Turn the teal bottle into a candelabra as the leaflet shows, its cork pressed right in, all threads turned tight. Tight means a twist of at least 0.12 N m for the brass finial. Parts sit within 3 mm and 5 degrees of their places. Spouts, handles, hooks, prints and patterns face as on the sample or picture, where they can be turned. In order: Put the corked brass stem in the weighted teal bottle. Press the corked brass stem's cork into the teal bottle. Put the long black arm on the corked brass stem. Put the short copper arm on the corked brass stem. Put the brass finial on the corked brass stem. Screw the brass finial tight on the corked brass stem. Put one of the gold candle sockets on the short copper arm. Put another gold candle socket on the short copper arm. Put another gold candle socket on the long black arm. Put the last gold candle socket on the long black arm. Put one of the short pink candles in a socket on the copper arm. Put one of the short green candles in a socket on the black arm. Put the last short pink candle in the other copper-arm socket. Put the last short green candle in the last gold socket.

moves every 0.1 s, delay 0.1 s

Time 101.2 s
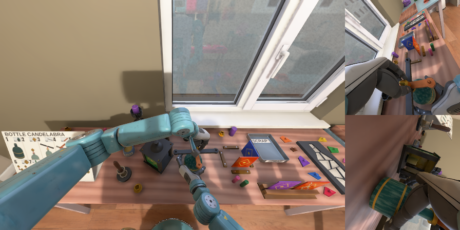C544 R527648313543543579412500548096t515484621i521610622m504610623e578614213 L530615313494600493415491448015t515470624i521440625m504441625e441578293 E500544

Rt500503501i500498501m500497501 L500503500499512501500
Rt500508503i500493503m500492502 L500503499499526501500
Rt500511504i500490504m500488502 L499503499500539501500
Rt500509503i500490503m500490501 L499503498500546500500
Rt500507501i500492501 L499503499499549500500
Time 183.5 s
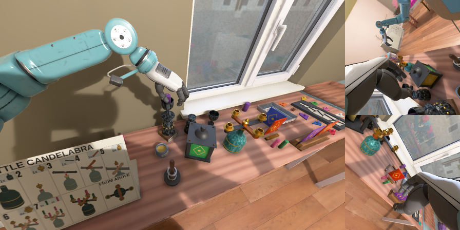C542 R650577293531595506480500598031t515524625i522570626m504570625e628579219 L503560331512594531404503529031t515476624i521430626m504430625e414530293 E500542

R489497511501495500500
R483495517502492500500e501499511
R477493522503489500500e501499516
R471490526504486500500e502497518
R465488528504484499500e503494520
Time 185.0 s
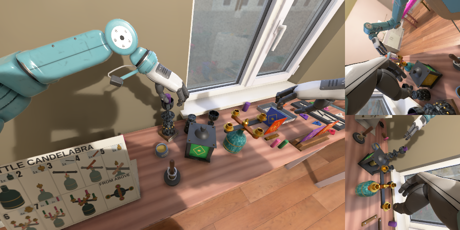C542 R597560322519590540414495551031t515524625i522570626m504570625e632563244 L503560331512594531404503529031t515476624i521430626m504430625e414530293 E500542

R469493494499485498500e503477506
R473496492498487498500e503477503
R478497490497488499500e503478500
R483499489497490499500e503481498
R487500489497492500500e503483496
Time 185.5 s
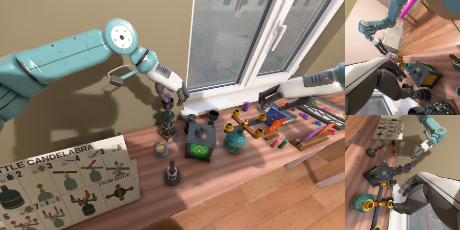C542 R581557319512590542404500527031t515524625i522570626m504570625e634551247 L503560331512594531404503529031t515476624i521430626m504430625e414530293 E500542

R490501490497494501500e503486494
R492501491497495501500e502488495
R494501492497496501500e502490495
R496502493497497501500e502493495
R497501494498498501500e501494496
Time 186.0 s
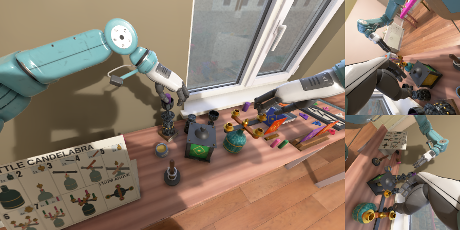C542 R575557314507592538401501517031t515524625i522570626m504570625e635544245 L503560331512594531404503529031t515476624i521430626m504430625e414530293 E500542

R498501495499498501500e501495496
R499500497499499501500e501497497
Re501498498
R499500500
hold
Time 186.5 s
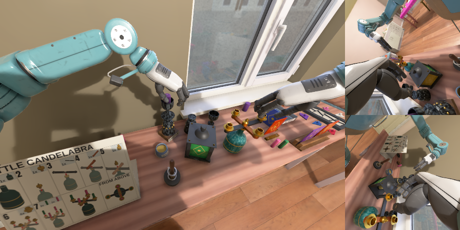C542 R574557311505593536401500514031t515524625i522570626m504570625e635541243 L503560331512594531404503529031t515476624i521430626m504430625e414530293 E500542

hold
hold
B500501503
B499508514
B496518530
B494528546
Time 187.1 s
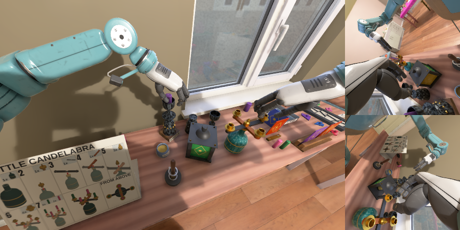C542 R574557311505593536401500514031t515524625i522570626m504570625e635541243 L503560331512594531404502529031t515476624i521430626m504430625e413530293 E500542

B492536558
B491539564
B491539564
B492536559
B493530549
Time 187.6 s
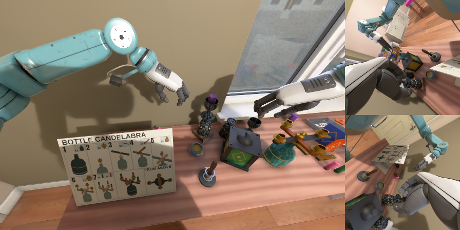C542 R574557311505593536401500514031t515524625i522570626m504570625e636541243 L503560331512594531404503529031t515476624i521430626m504430625e414530293 E500542

B495520535
B498509517
hold
hold
hold
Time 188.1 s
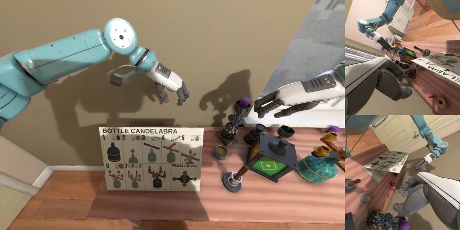C542 R574557311505593536401500514031t515524625i522570626m504570625e636541243 L503560331512594531404503529031t515476624i521430626m504430625e414530293 E500542

hold
hold
hold
hold
hold
hold
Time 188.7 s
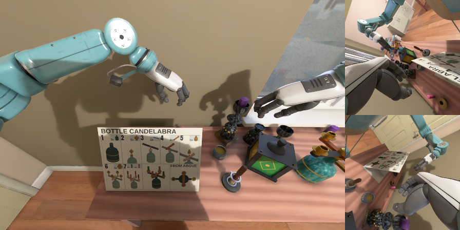C542 R574557311505593536401500514031t515524625i522570626m504570625e636541243 L503560331512594531404503529031t515476624i521430626m504430625e414530293 E500542

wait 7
R493506506t500501500i500499500m500499500 L492506505i500501500
R484513512 L484513512500499500500m500501500
R475520519 L474522519500498500500
R469524523 L467527523500498500500
R466527526 L463529525501498501500
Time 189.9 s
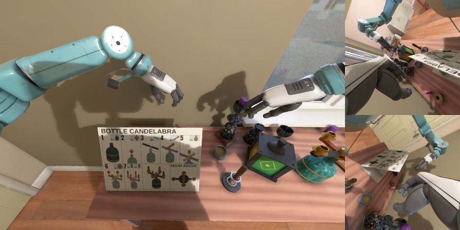C542 R568562316505593536401500514030t515524625i522569626m504569625e634543249 L497565335512594531404503528030t515476624i521431626m504431625e411533292 E500542

R465528527 L462530524501497501500e484515493
R465529527 L461531518e482514490
R465529527 L459533512500497500500e479516488
R464529527 L457532504500497501500e476516484
R464529528 L457533497500497501500e473516480
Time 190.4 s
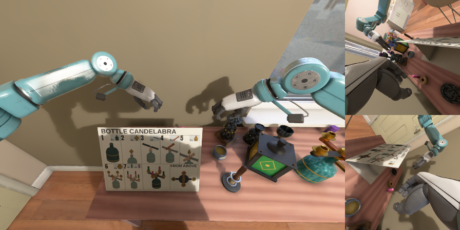C542 R550577330505593535401500514029t515524625i522569626m504569625e624550267 L477581346510594532403502524030t515476624i521431626m504431625e402542288 E500542

R465528528 L458531489501498501500e471514476
R465529527 L459531483501498501500e470513472
R465529527 L460531480500498501500e471511470
R465528527 L462532481500497500500e475510471
R466530527 L470536485500497500500e482511477
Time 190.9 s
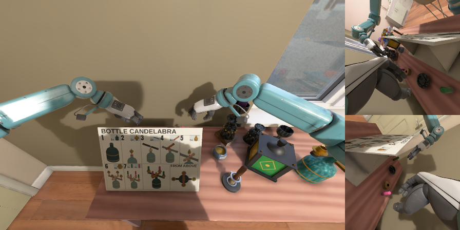C542 R532592344505593535401500514029t515524625i522569626m504569625e608558282 L455597340507594533402500519030t515476624i521431626m504431625e387550275 E500542

R467531526 L480538490
R475535520 L491533495500499501500
R484537513 L497523498
R494531506 L500512499
R499522502
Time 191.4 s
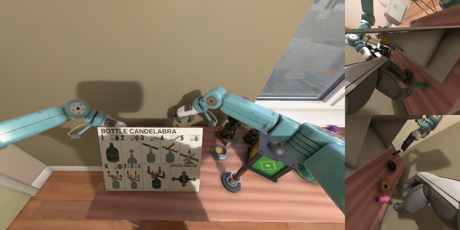C542 R517609355505593535401500514029t515524625i522569626m504569625e591566289 L445614335505594534401500516030t515476624i521431626m504431625e382555267 E500542

R500511500e500502499
R500504500
hold
hold
hold
